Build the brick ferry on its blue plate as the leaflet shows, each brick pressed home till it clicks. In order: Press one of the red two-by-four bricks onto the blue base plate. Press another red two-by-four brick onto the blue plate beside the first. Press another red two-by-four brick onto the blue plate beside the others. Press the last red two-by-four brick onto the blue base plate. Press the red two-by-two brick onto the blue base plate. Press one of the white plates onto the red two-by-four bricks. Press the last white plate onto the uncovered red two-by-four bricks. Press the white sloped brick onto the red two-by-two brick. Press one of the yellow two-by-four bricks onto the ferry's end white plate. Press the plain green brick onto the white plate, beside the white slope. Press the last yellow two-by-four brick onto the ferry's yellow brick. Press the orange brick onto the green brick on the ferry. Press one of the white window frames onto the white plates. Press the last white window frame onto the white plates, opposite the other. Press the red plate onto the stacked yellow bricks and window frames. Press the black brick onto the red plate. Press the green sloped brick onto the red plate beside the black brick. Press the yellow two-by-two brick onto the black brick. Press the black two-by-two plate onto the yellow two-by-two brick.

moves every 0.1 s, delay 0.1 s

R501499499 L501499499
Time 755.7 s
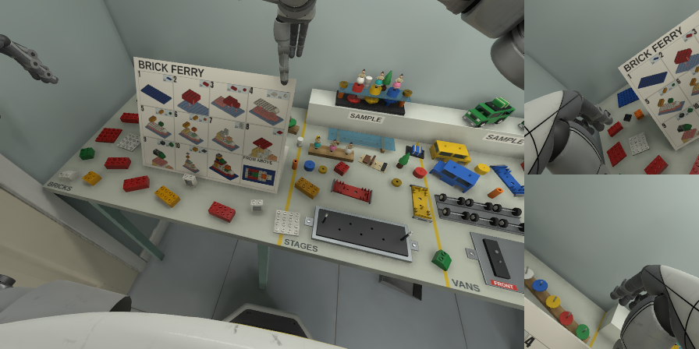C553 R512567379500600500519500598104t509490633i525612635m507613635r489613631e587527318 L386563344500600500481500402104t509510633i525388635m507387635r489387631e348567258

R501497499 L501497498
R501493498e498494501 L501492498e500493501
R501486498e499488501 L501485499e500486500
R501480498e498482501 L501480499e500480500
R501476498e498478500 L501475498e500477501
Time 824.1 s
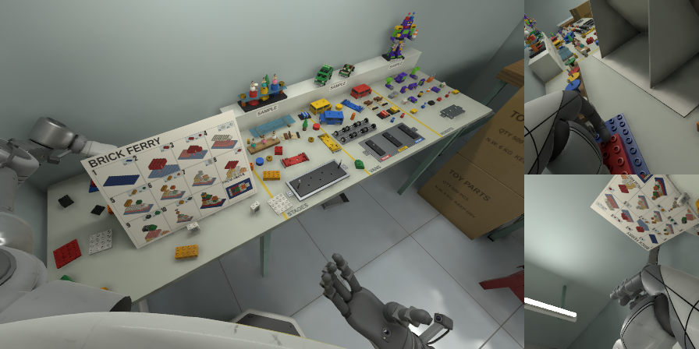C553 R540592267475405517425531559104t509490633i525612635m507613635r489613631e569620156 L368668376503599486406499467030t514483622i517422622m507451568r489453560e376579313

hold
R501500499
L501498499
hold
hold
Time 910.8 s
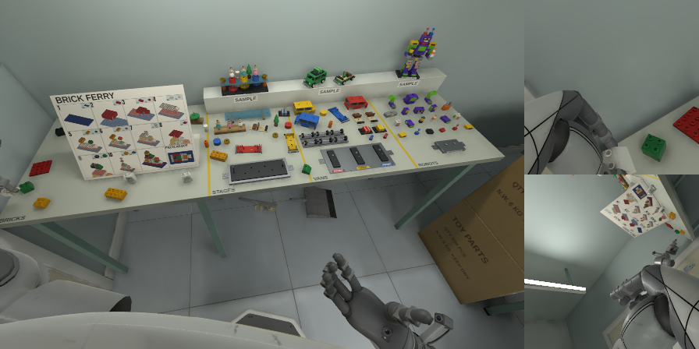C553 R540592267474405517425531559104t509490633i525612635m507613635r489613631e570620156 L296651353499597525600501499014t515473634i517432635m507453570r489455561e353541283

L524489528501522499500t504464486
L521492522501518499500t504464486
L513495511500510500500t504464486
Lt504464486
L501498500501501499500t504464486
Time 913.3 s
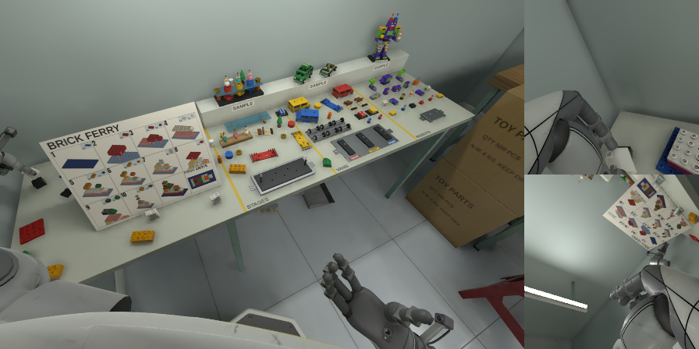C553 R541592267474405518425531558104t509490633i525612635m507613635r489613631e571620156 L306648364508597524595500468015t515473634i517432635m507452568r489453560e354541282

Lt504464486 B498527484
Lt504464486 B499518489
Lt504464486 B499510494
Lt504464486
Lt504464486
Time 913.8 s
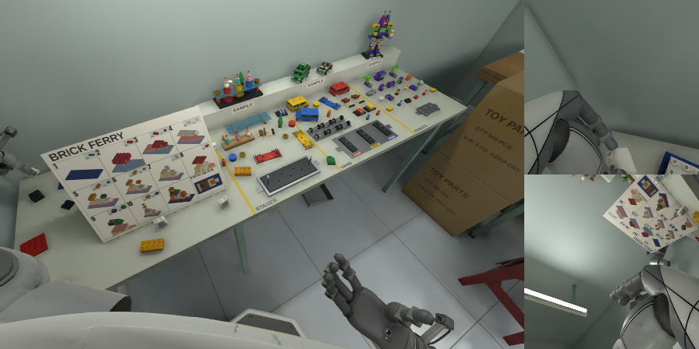C553 R541592267475405518425531558104t509490633i525612635m507613635r489613631e571620155 L307647364507597524595500468015t515473634i517432635m507452568r489453560e354540282

Lt504464486
Lt504464486
Lt504464486i506534484
Lt504464486
Lt504464486
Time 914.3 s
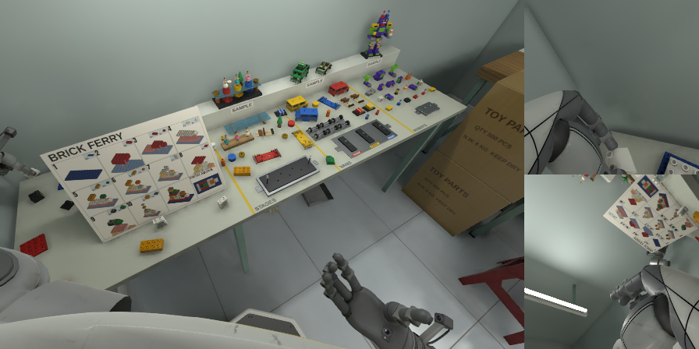C553 R540592267474405518425531558104t509490633i525612635m507613635r489613631e570620156 L306647364508597524595500468015t515473634i517432635m507452568r489453560e353541282

Lt504464486
Lt504464486
Lt503464486
L506498504500504500500t503464486
L517497514500512500500t503464486
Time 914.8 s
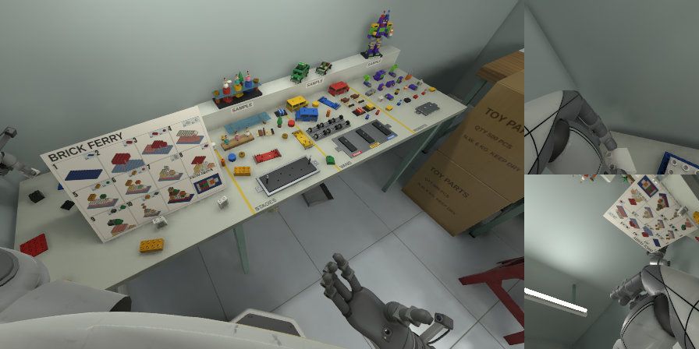C553 R540592267474405518425531558104t509490633i525612635m507613635r489613631e570620156 L306647365508597524595501468015t515473634i516432635m507452568r489453560e353541282

L528497522500519500500t503464486
L536498525500523500500t503464486
L540500525500525500500t503464486
L542502525500526500500t503464486
L543504522501526500500t503464486
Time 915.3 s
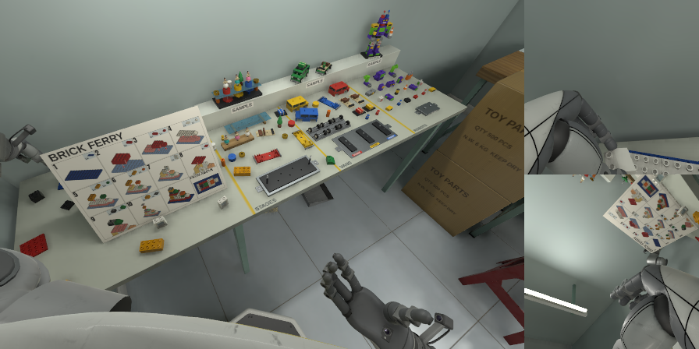C553 R540592267474405518425531558104t509490633i525612635m507613635r489613631e570620156 L321647376515597519578501438015t515473634i516432635m507452568r489453560e353543284

L544508519501526499500t503464486
L542511515500525499500t503464486
L539514512500523499500t503464486
L530516509501519500500t503464486
L518519504501513500500t503464486
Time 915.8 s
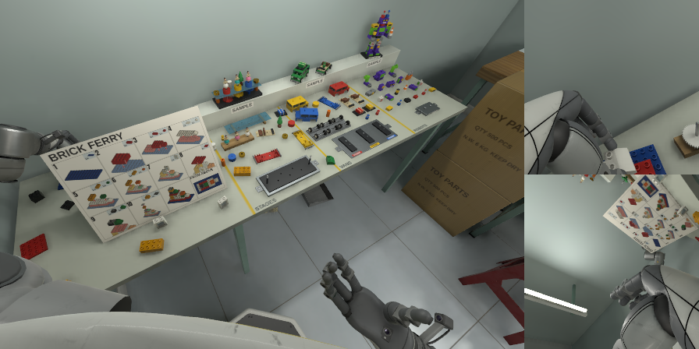C553 R540592267474405518425531558104t509490633i525612635m507613635r489613631e570620156 L344653385522597510541500409015t515473634i516432635m507452568r489453560e355553287

L508515500500507499500t503464486
L503507499t503464486
Lt503464486
Lt503464486
Lt503464486
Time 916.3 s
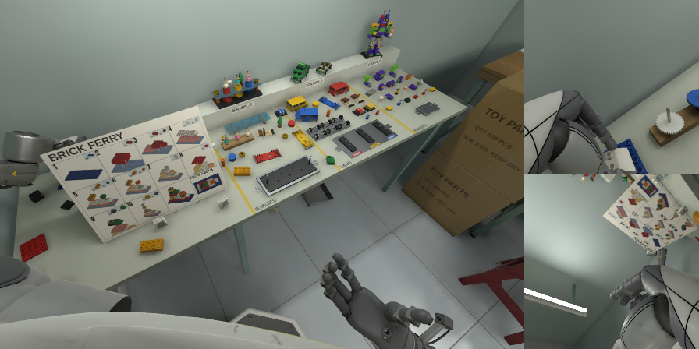C553 R540592267474405518425531558104t509490633i525612635m507613635r489613631e570620156 L349659386524597507529500404015t515473634i516432635m507452568r489453560e356561288

L501498499t503464486
Lt502464486
L499499500500497502500t502464486
L497500501500495503500t502464486
L498502501500496502500t502464486
L499504500t502464486
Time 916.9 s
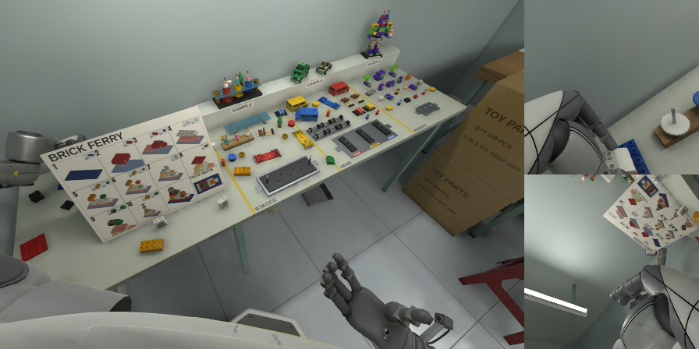C553 R540592267474405518425531558104t509490633i525612635m507613635r489613631e570620156 L348660387521597508534501406015t515473634i516432635m507452568r489453560e356560289

L500503499t502464486
L500503498t502464486
L501503499t502464486
L501504499t502464486
L501507499t502464486
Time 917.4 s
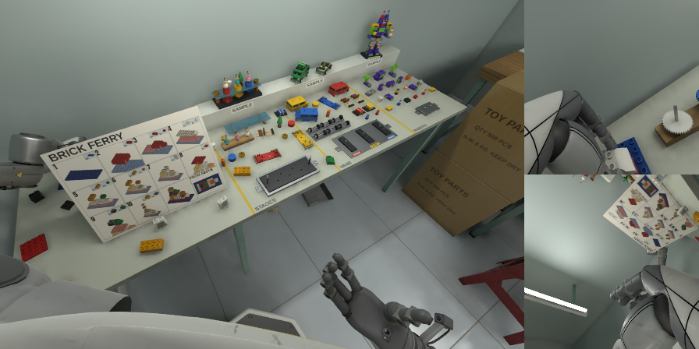C553 R540592267475405517425531558104t509490633i525612635m507613635r489613631e569620156 L347662388520597509534501406015t515473634i516432635m507452568r489453560e356562290

L501510499t502464486i506534485
L501513499t502464486
L502516499t504465487i507534484
Lt504465487
Lt504465487
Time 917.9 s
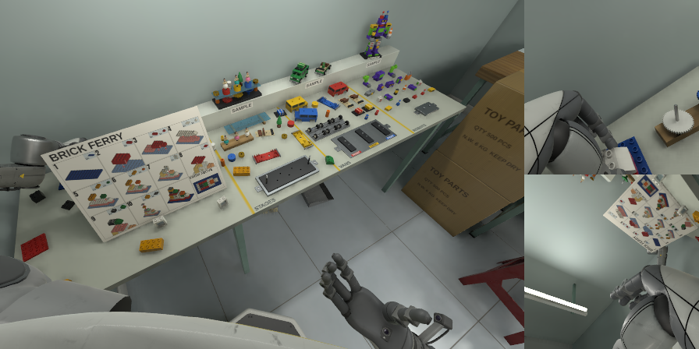C553 R540592267475405517425531559104t509490633i525612635m507613635r489613631e569620157 L346663389520597509535502406015t515473633i517432635m507452568r489453560e356564291

Lt504465487
Lt504464486
L501509500t504465487i507534484
L501502499t504464487
L501496499t504464487
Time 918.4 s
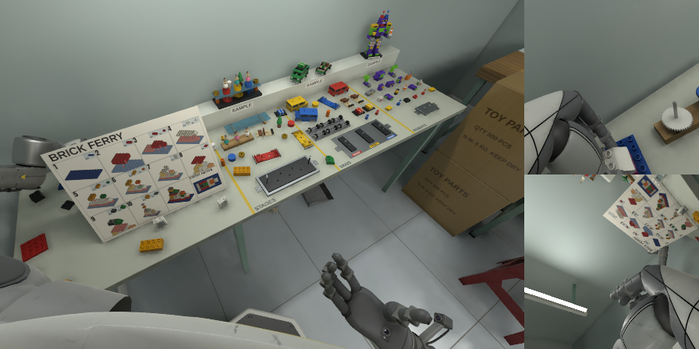C553 R540592267475405517425531559104t509490633i525612635m507613635r489613631e569620156 L347663388521597509535501406015t515473633i517433634m507452568r489453560e356564290

L502495499t504464486
L502496498500499500500t504464486
L502496497t504464486
L502497497t504464486
Lt504464486
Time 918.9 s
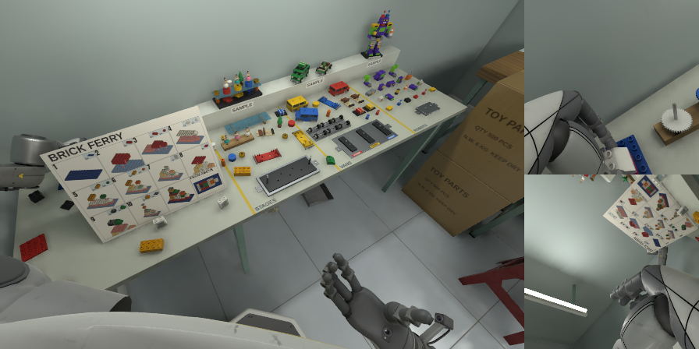C553 R540592267475405518425531558104t509490633i525612635m507613635r489613631e570620156 L348662387521597509535501406015t515473633i517433634m507452568r489453560e356562289

L500500499t504464486
L500500500t504464486
L501500500t504464486
L501502500t504464486
L501505499t504464486
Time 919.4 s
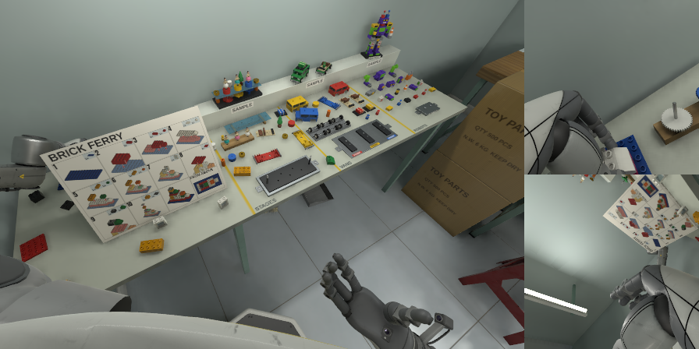C553 R540592267474405518425531558104t509490633i525612635m507613635r489613631e570620156 L348663387521597509535501406015t515474633i517433634m507452568r489453560e356563289

L501507499t504464486
L501510499t504464486
Lt504464486
Lt504464487
L501510499t504464487
Lt504464487
L501509499t503472492i505526490
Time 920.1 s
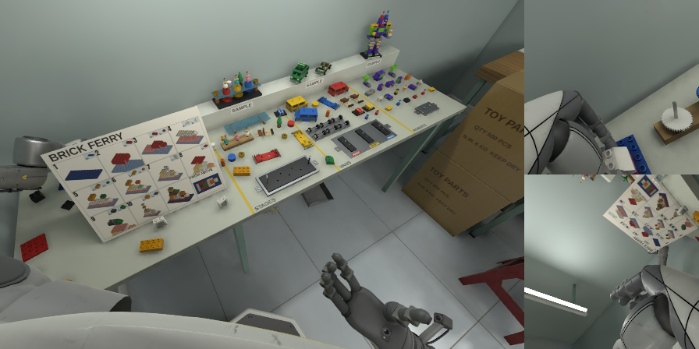C553 R540592267475405517425531559104t509490633i525612635m507613635r489613631e569620157 L347664388521597509536501407015t515473633i517433634m507452568r489453560e356565290

L501503499t501490498i502509497
L501497499t500501500i499500500
L501495500i494500499
L501496499t500501500i498500500
Li499500500
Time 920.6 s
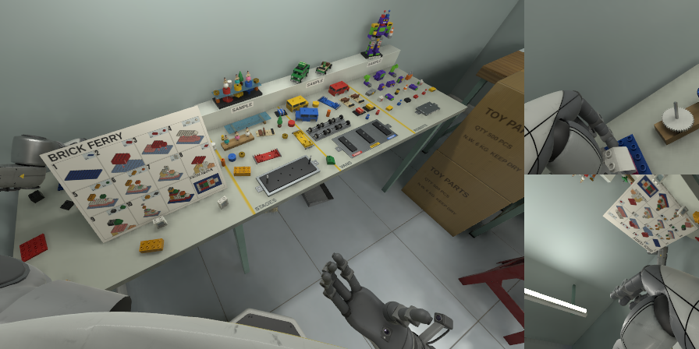C553 R540591267474405518425531558104t509490633i525612635m507613635r489613631e570620156 L348663387521597508535501407019t514476634i518430635m507452568r489453560e357563289

Lt500502500i499498500
Lt499505500i498493500m500501503r500501503
L501497499t499506500i498488500m500500506r500501505
L501492499t499503500i499491500m500500506r500501506
L501485499i500496500m500500507r500501506
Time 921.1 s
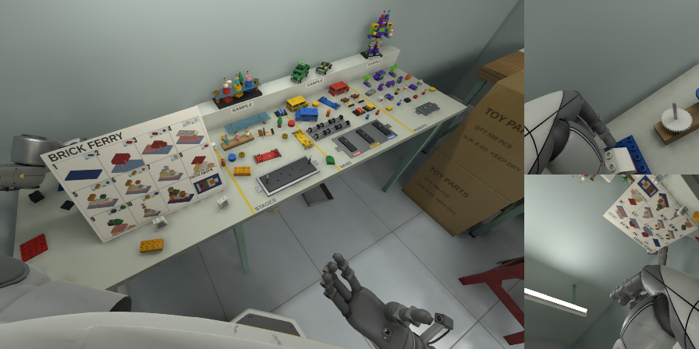C553 R540592267474405518425531558104t509490633i525612635m507613635r489613631e570620156 L348662387521597509535501406028t513481634i516421635m507452572r489454564e356561289

L500478499t500499500m500501506r500501505
L500476499m500501505r500502504
L501484499
Lr500501502
Lr500500501
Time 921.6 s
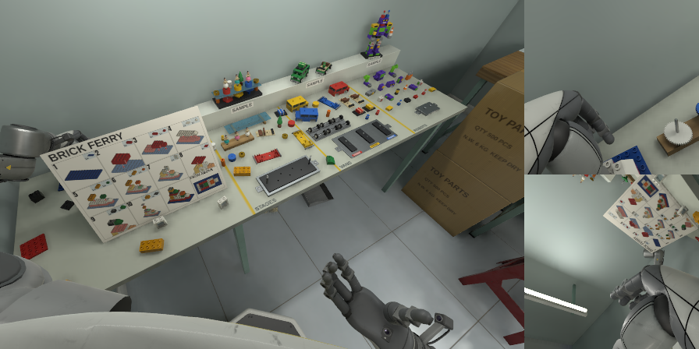C553 R540592267475405518425531558104t509490633i525612635m507613635r489613631e570620156 L348654387520598509535501406028t514480634i516419635m507453580r489457571e355554289

hold
hold
Lt499503501i500495501
Lt498512502i500485502
Lt496522501i500476501
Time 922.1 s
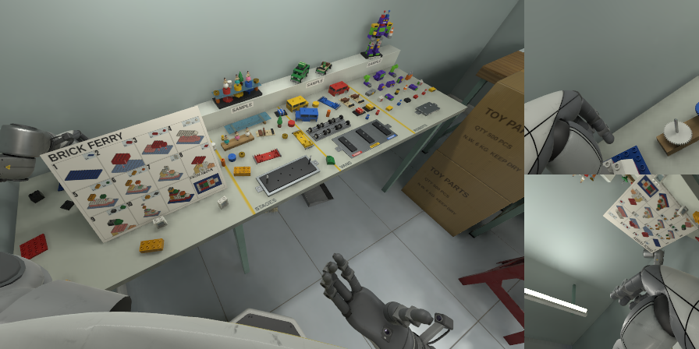C553 R540592267474405518425531558104t509490633i525612635m507613635r489613631e570620156 L348654387521597509535501406035t513484635i516413636m507453580r489456571e355554289

Lt496524499i500478499
Lt497518497i500484497
Li501492498
hold
hold
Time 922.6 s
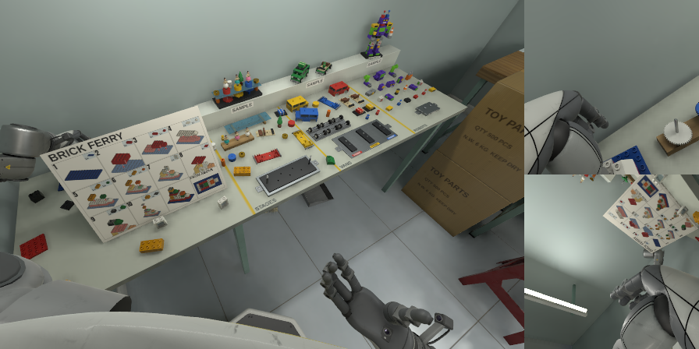C553 R540592267474405518425531558104t509490633i525612635m507613635r489613631e570620156 L348654387521597509535501406072t509509633i516388634m507453580r489456571e355554289

L500487498500503501500t501496501i500501501
L500475497500506501500t501492501i499505501
L500465495500509501500t502489501i500508501
L499460493500512501500t502489500i500509500e496479490
L498461491500514501500t502489499i500506499e496480487
